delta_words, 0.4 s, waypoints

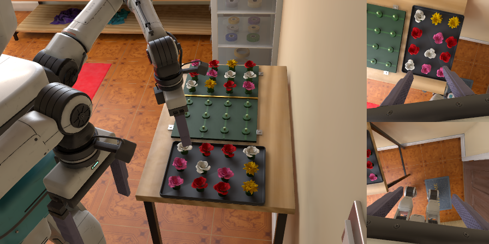R -192 588 421, 0 100 0, -44 0 -90, 128. L -54 717 785, 11 99 4, 19 2 -98, 79. Base. Camera 889, -5 66 75, 100 7 0

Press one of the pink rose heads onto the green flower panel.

R right 0 L left 20 down 95 away 14 ccw 20 tipright 4 close 17 B500500500
